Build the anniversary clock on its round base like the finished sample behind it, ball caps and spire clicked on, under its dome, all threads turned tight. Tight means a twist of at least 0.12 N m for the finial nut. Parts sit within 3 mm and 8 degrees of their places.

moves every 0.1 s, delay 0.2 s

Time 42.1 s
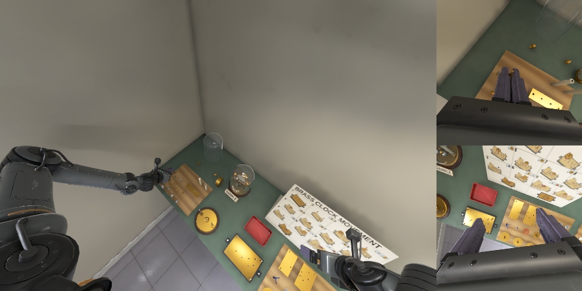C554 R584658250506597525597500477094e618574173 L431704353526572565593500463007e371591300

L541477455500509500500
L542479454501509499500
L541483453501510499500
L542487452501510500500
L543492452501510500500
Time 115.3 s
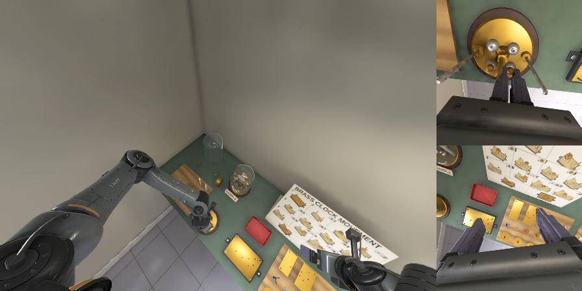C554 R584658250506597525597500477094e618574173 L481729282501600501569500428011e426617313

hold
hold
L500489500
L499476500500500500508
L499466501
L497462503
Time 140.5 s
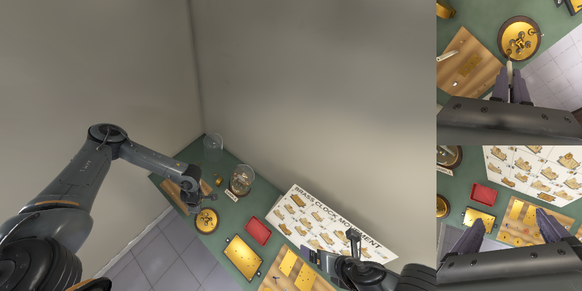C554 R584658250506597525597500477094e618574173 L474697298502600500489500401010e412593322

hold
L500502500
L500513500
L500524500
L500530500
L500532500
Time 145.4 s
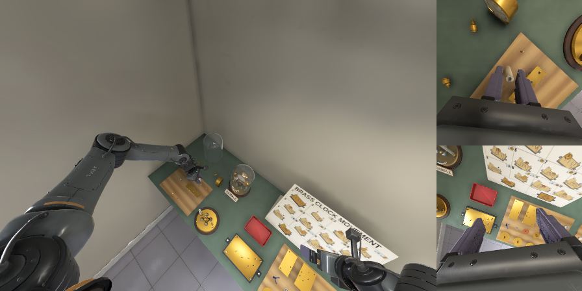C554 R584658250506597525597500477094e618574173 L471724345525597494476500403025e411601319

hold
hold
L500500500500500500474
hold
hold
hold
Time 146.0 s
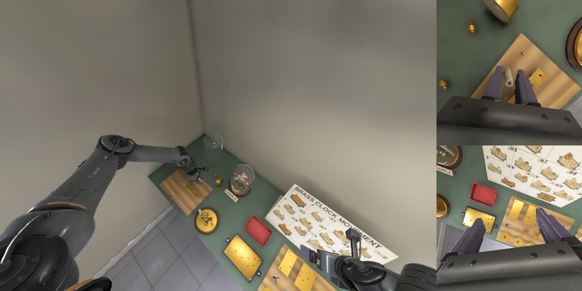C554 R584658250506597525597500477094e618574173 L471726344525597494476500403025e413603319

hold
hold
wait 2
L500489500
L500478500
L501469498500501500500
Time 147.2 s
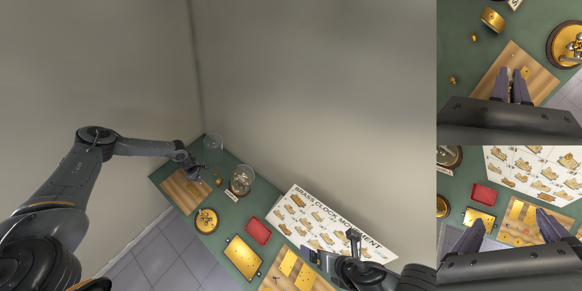C554 R584658251506597525597500477094e618574173 L474708337525597494473501404011e405593320

L519476444499506500500
L519478443500506500500
L520481442500506500500e514500505
L520484442499507500500e521501507
L519490444499507500500e525508506
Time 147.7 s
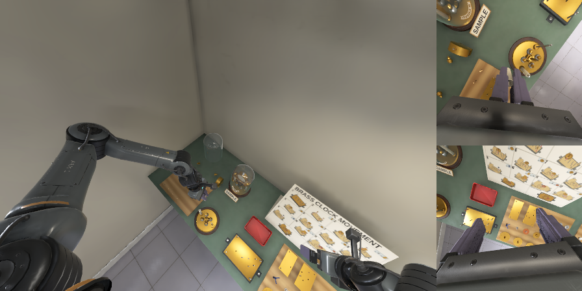C554 R584658250506597525597500477094e618574173 L484694307524597491462501407011e402589320

L517497449500506500500e529512505
L511507465500504500500e523513502
L505513484499503500500e512510500
L501510496
hold
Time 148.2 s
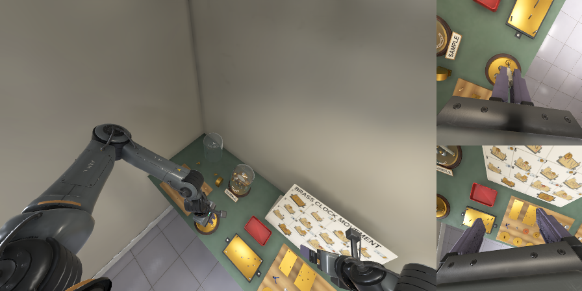C554 R584658250506597525597500477094e618574173 L492693282523597488453501412011e415594323

hold
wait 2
L500504500
L500507500
L500507500
L500506500
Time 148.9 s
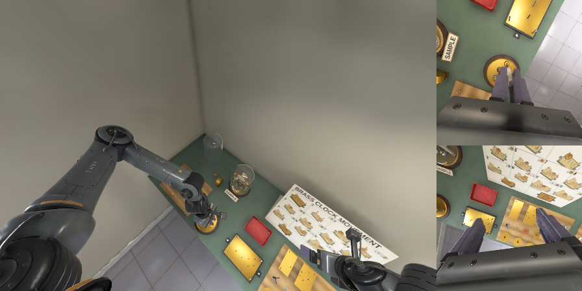C554 R584658250506597525597500477094e618574173 L492694282523596487452500412011e416595322

L500505500
hold
hold
hold
L500512500
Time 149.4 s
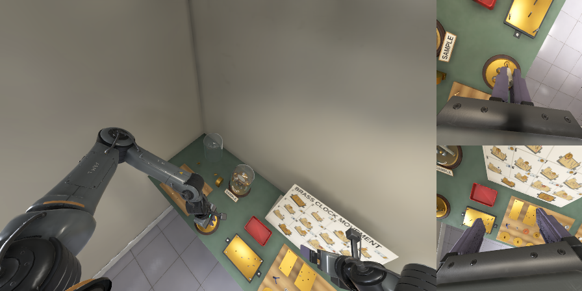C554 R584658250506597525597500477094e618574173 L492698282523597487452500412011e416597322

L500525500
L500531500
L500532500
L500532500
L500530500
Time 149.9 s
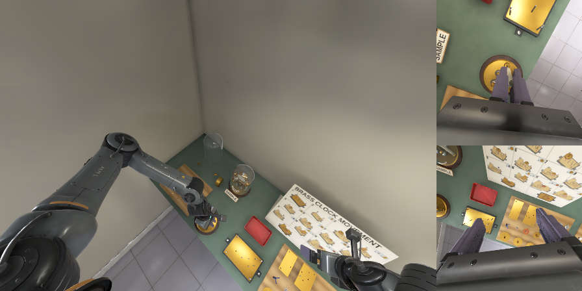C554 R584658250506597525597500477094e618574173 L492708282523597487452500412011e418602320

L500524500
L500516500
L500507500
hold
hold
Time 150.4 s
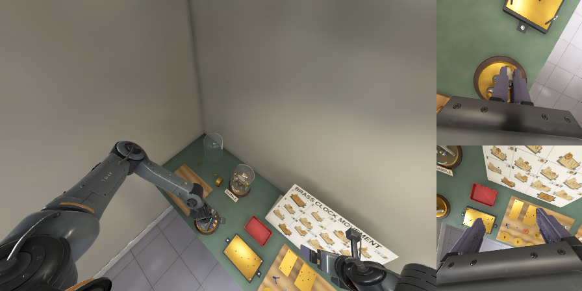C554 R584658250506597525597500477094e618574173 L492721281523596487452500412011e420609318

L500501500500500500510
hold
hold
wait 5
L497487502
L493473505501500500529
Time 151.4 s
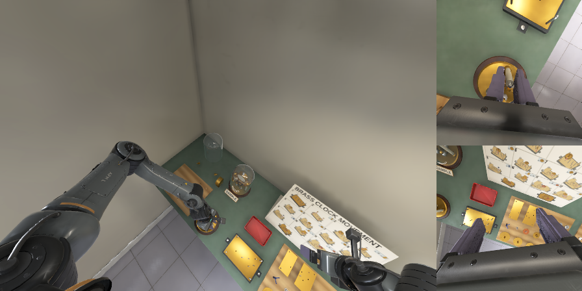C554 R584658250506597525597500477094e618574173 L492721281523596487452500412021e421609317

L489465510501501501500
L484465516501503502500e483473507
L476477533503505504500e482472506
L468492550505507506500e482477503
L466504557505507507500e485484501
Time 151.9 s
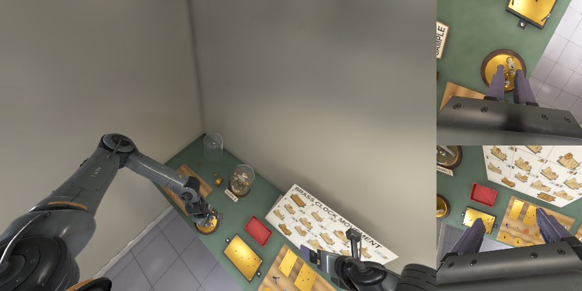C554 R584658250506597525597500477094e618574173 L487708286522597488450501413026e414600320

L466512557505507507500e491490500
L468520555504507507500e498497500
L469526553504507507500e505502501
L472534547504507506500e512509501
L478540538504506505500
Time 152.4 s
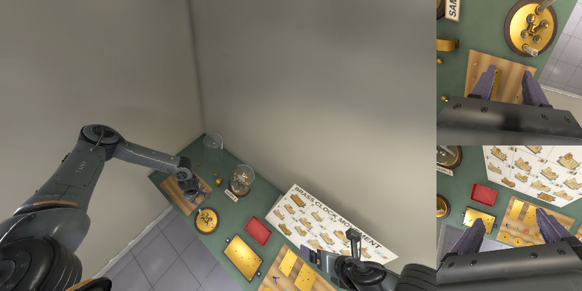C554 R584658250506597525597500477094e618574173 L470711315509599495439501421050e407593321

L487537523503504504500
L495529509
L499516502
hold
L500500501
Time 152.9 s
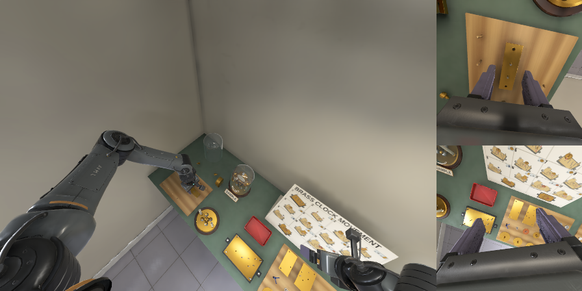C554 R584658250506597525597500477094e618574173 L460729332500600500432500427050e415600321

L500500500
L500502499
L500510499
L500519499500501501500
L500519498
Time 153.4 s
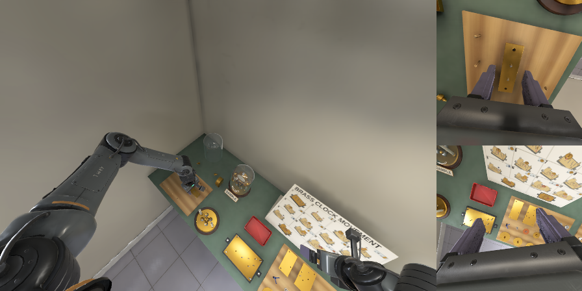C554 R584658250506597525597500477094e618574173 L460731332500600500432500426050e416601320

L501513500
L500507501
L500502500
hold
L500500500500500500460
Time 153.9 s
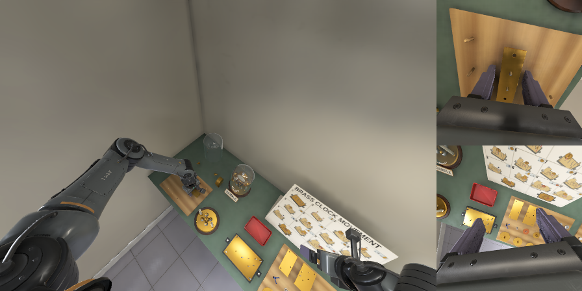C554 R584658250506597525597500477094e618574173 L460739332500600500432500427050e420607319

L500500500500500500460
L500500500500500500460
hold
L500500500500500500460
L500500500500500499466
hold
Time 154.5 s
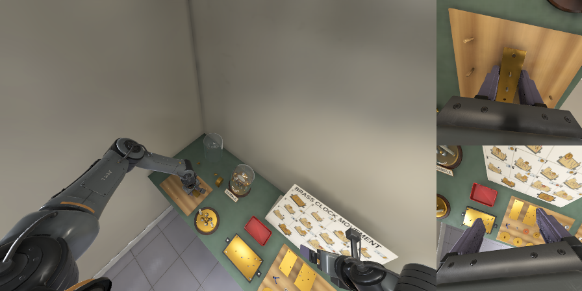C554 R584658250506597525597500477094e618574173 L460739332500600500432500427034e420607319

hold
hold
L500490499
L502478497
L507467490
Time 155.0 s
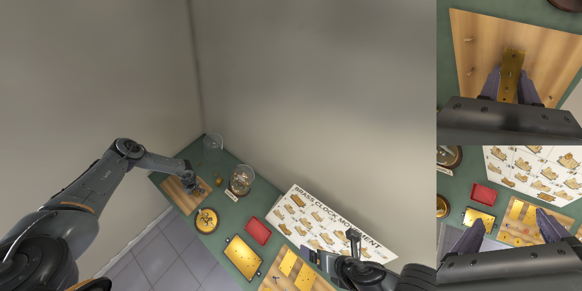C554 R584658250506597525597500477094e618574173 L460738332500600500432500427033e420607319

L513462478
L518460468
L521461463
L524463460500501501500
L525467457
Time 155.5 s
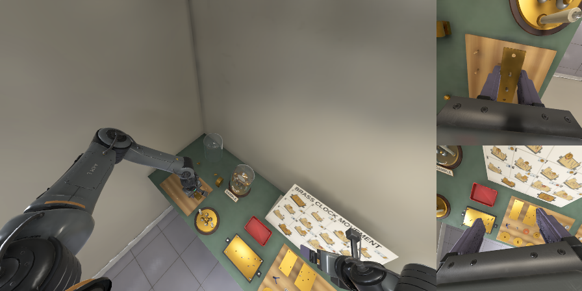C554 R584658250506597525597500477094e618574173 L466719321501600500432501427033e413597321

L526471455
L526476455e527498505
L525491457500501500500
L522506462
L513516476
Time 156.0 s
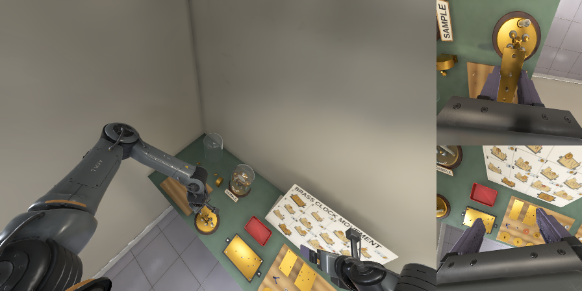C554 R584658250506597525597500477094e618574173 L480703297500600501431501428033e421594324

L505518492
L500511500
L500503500
hold
hold
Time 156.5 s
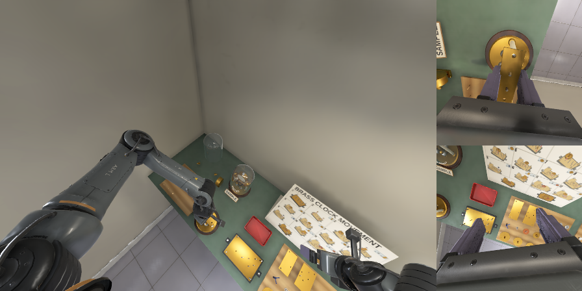C554 R584658250506597525597500477094e618574173 L484710289500600501430500428033e431600322

hold
L500503500499499499500
L500505500498499499500
L499506500
L500505500
L500503500
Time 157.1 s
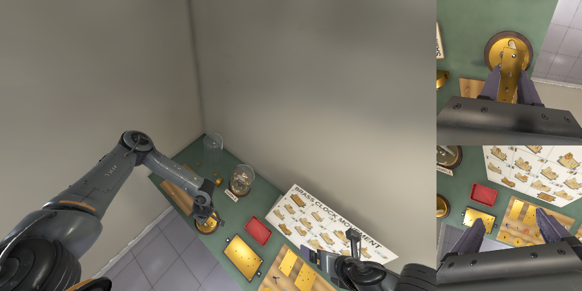C554 R584658250506597525597500477094e618574173 L484711289501600499431500428033e430601322

L500501500
hold
hold
L500503500
L500506500
hold
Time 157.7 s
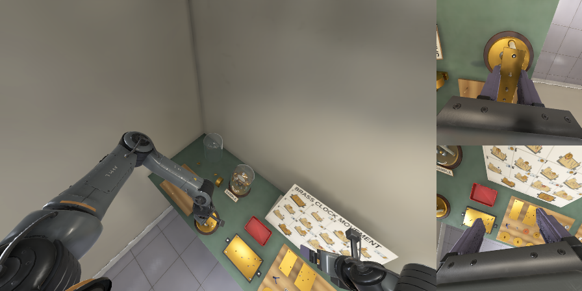C554 R584658250506597525597500477094e618574173 L484713289501600499431500428033e430602321

L500501500
hold
hold
L500500500500500500510
hold
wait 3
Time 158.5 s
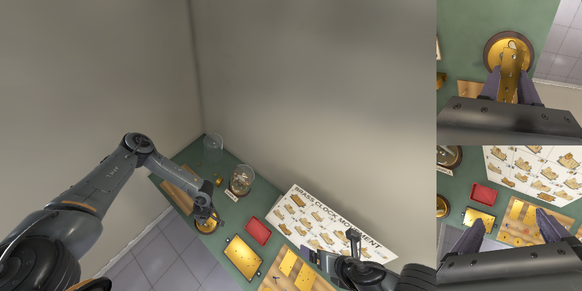C554 R584658250506597525597500477094e618574173 L484714289501600499431500428033e430603321

hold
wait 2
L500488500
L500475500
L500472501
L500477500
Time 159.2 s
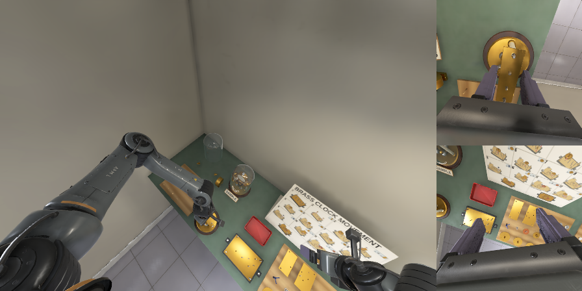C554 R584658250506597525597500477094e618574173 L484712288501600499431500428043e430602322

L500487500
hold
hold
L500500500
hold
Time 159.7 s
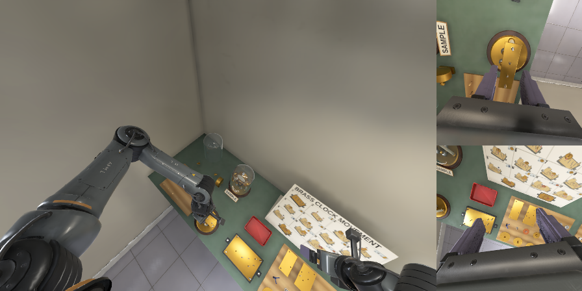C554 R584658250506597525597500477094e618574173 L484703289501600499431500428043e428597323

R500502500 L500499500
R500506500e500504501 Le499500502
R500510500e500509501 Le499503502
R500512500e500513501 Le498505503
R500514500e500515501 L500499500e497506503
R500517500e500517501 Le497507503
R500519500e500518501 Le498507503
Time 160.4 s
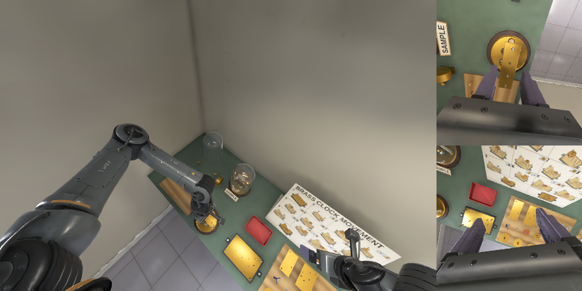C554 R587659247506597525598500478094e622574170 L486699283501600499432500427043e429594318

R500519500e500519500 Le498508503
R500519500e500519500 Le498508503
R500518500e500519500 Le498508503
R500516500e500518500 L500500500e498508502
R500514500e500515500 Le498507502
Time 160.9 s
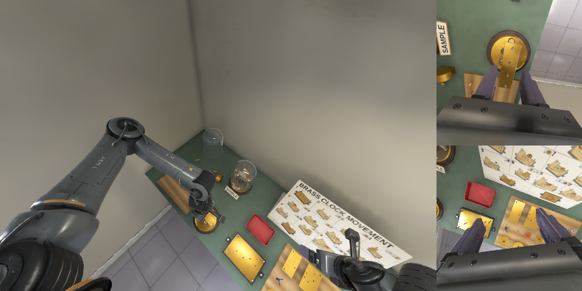C554 R584661252506597525598500478094e619576175 L483691289501600499432500427043e426591324

R500511500e500511501 L500501500e500504502
R500508500e500508501 L500501499499500500500e499503501
Re500503500
hold
hold
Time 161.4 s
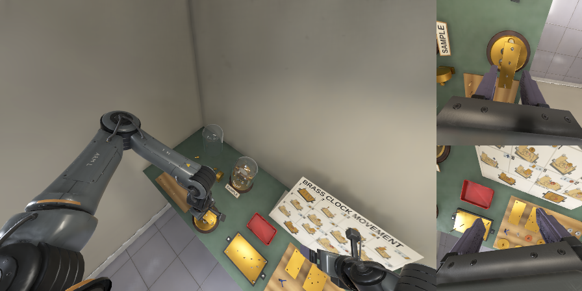C554 R585658250506597525598500478094e620573173 L484681287501600499432500427043e426584324

L500501500
hold
L500500501500500500488
L502498511500495500500
L504495525500489500500
L507496541501485501500
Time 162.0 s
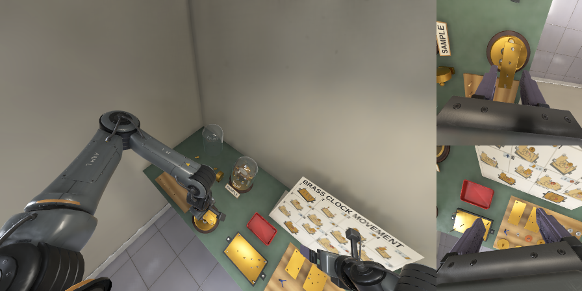C554 R585657250506597525598500478094e620572173 L484680287501600498433499426043e426583324

L508499552501483501500
L509503557500483500500
L509505558500484500500
L509508558501485501500
L510511557501485500500
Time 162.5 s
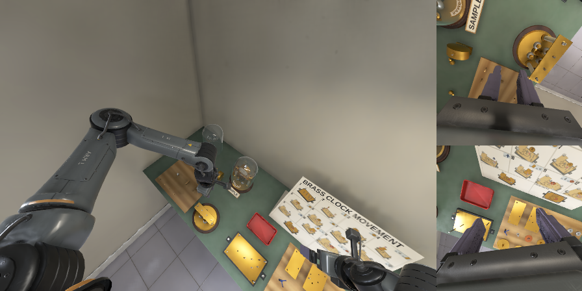C554 R585658250506597526598500478094e620572173 L488680313501600499457499410031e422581324

L510515556501484500500
L508519556501484500500
L509525553501485500500
L508531549501486501500
L507538540501487500500
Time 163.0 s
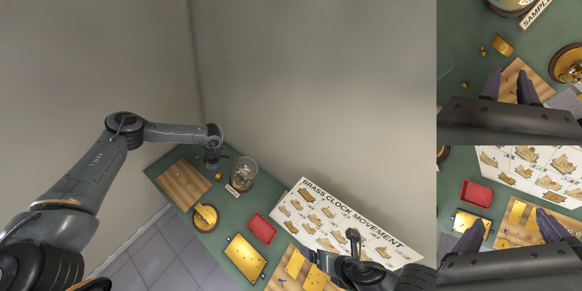C554 R585657250506597525598500478094e620572173 L493688344500600499485499401031e430584324

L505544530501489500500
L502542518501492500500
L502532507501496500500
L500519502
hold
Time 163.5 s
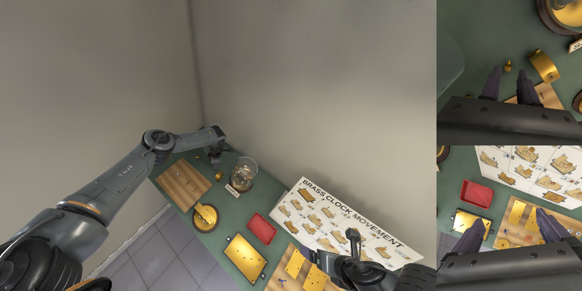C554 R585657250506597525598500478094e620572173 L496708361500600499506499400031e450598318

hold
hold
L500511499500502498500
L500520499500504496500
L499520499
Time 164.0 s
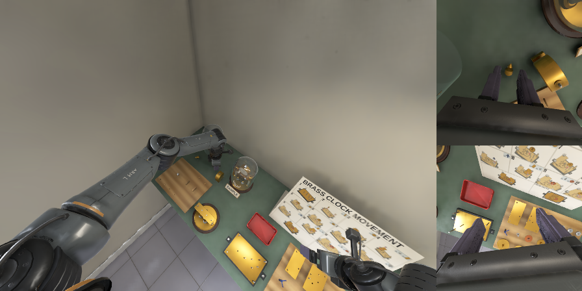C554 R585657250506597525598500478094e620572173 L496712361500600500506500400031e453601316

L500514500501501499500
L501507500
hold
L500500501
L501500501500500500469
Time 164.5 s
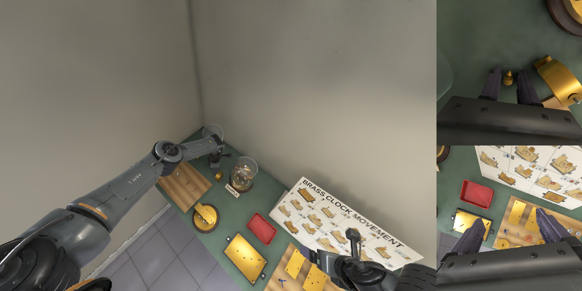C554 R585658250506597525598500478094e620572173 L495719361503600501502500400031e455606313

hold
hold
hold
hold
hold
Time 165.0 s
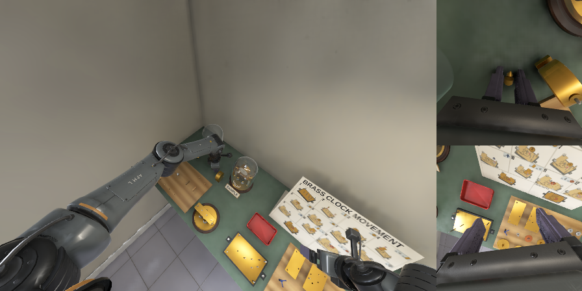C554 R585658250506597525598500478094e620572173 L496720361503600501502500400017e456606313

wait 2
L499488499
L498476496
L493468487
L490465475e449483514
L487466465499500496500e438491508
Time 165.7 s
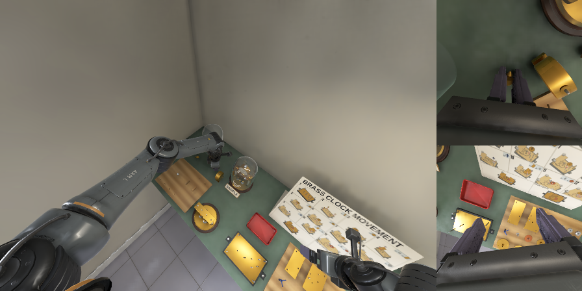C554 R585657250506597526598500478094e620572173 L495714360503600501502501400015e450602317

L485469459498501491500e430497500
L484471453498502484500e420497491
L485474449497502475500e410493480
L486476447496503467500
L487478448496503464500
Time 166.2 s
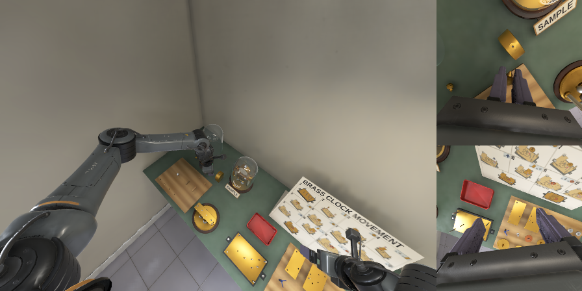C554 R585657250505597526598500478094e620572173 L489697341516599500501500400015e414596319

L489480451497503462500
L491482455497503461500
L490484459498502462500
L490486463499502462500
L489490466499501462500
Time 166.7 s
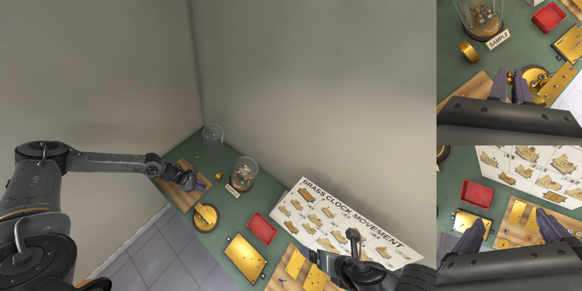C554 R585658250505597525598500478094e620572173 L482685314572569493494496400015e375590300

L489494470499501463500
L490501476500501468500
L493509485500501479500
L497511492500500489500
hold
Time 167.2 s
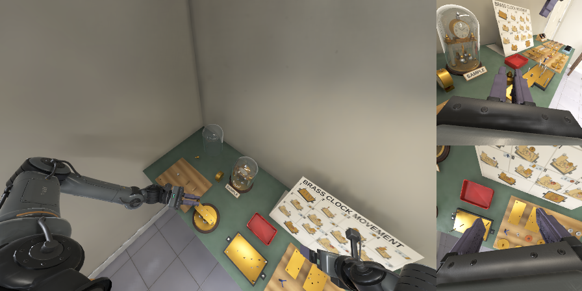C554 R585658250506597525598500478094e620572173 L477680298599510491491500400015e373602293

hold
L499501500
hold
hold
hold
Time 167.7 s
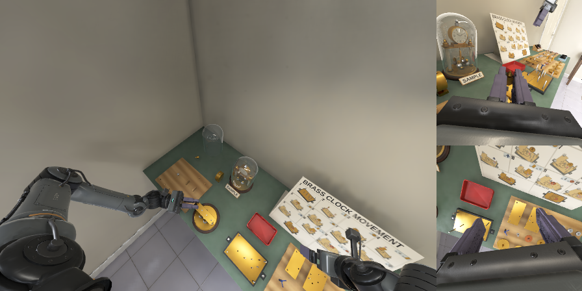C554 R585658250506597525598500478094e620572173 L476683296600501491491501400015e376609291

L500504500
L500507500
L501508500
L500508500
hold
hold
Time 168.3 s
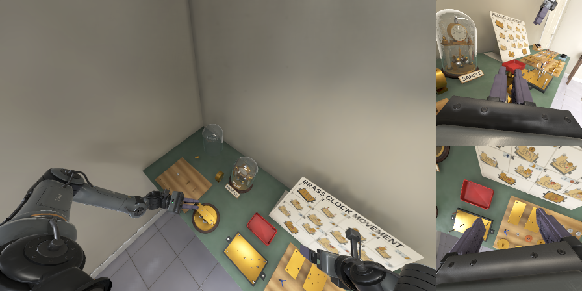C554 R585658250506597525598500478094e620572173 L476685296600501491491501400015e377611290

L500503500500500501510
hold
hold
hold
hold
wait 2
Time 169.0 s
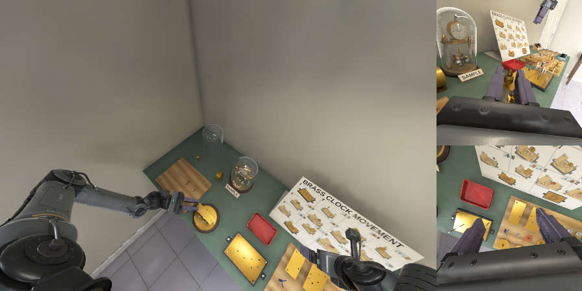C554 R585658250506597525598500478094e620572173 L476686296600500490490500400025e377612290

hold
L492492501
L485484502499500501500
L486486503493499510500
L494492502486498519500
L499495501481497524500
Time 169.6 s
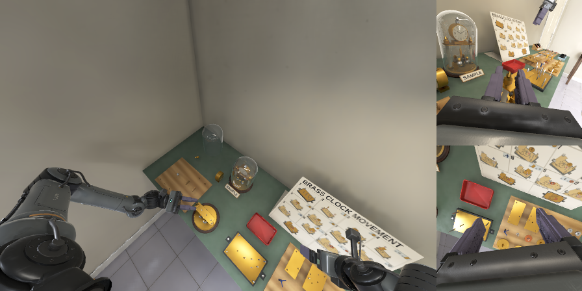C554 R585657250506597526598500478094e620572173 L473683296600501491491500400025e375608290

L502498499480495526500
L503498499481492527500
L504498499482490528500
L503498499482489528500
L503498499483487527500
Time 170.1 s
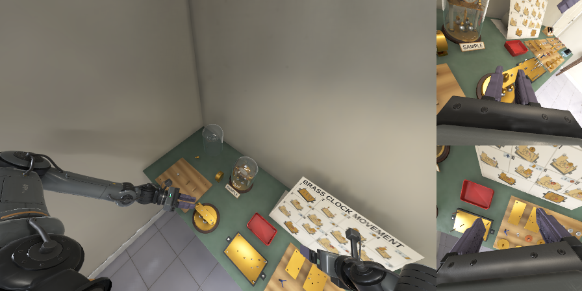C554 R585658250506597525598500478094e620572173 L472680297591541492507466406025e367588292

L503499500485485527500
L503499500487483527500
L503499499488482527500
L503499499490480527500e530519526
L503499500492479527500
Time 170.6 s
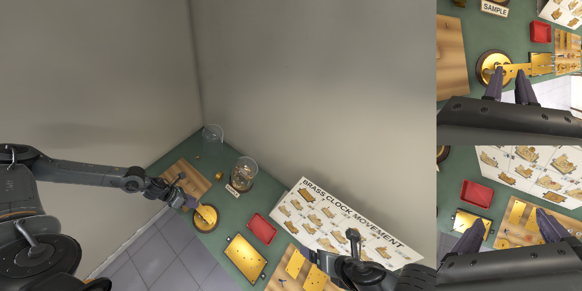C554 R585658250506597525598500478094e620572173 L474679296562578494551454427025e368583294

L502499500494478526500
L501500500496478526500e564522535
L500502500498478525500e571511534
L500506500500484519500e558502525
L499510500500490512500e537497515
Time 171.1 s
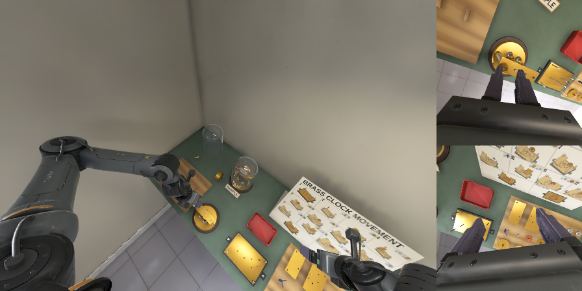C554 R585658250506597525598500478094e620572173 L475678296520598498590481462025e391595310

L498508499500495506500
hold
hold
hold
L500510498e502500501
